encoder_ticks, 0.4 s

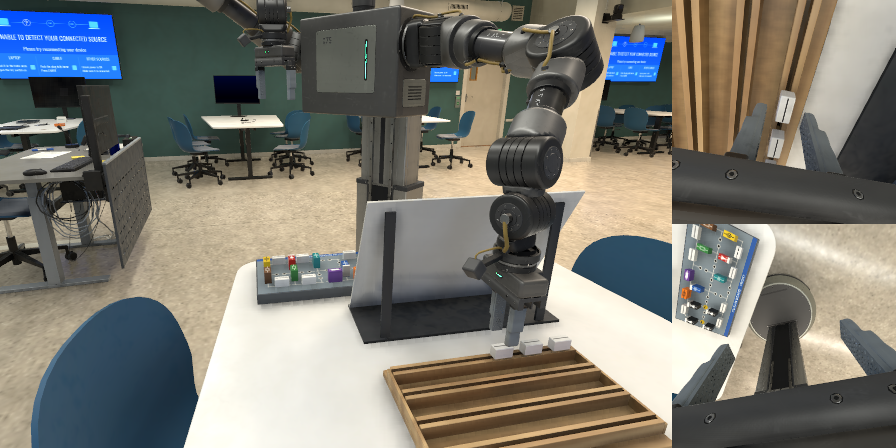R joints 119 14 -80 143 -76 30 -135, 301 -99 455, 0 0 -100, 0 -100 0, 110. L joints 78 64 -122 72 -47 7 -116, 429 612 86, 0 0 -100, -61 -79 1, 36. Torso joints 835. Base. Camera 1064 794 479, -71 -63 -32, -66 75 0
3400,2212,1138,3680,1188,2386,518,110,2934,2777,658,2865,1509,2133,733,36,835,0,0,2048

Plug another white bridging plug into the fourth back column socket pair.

3400,2211,1138,3680,1187,2386,517,110,2915,2776,661,2861,1530,2129,740,36,835,0,0,2048
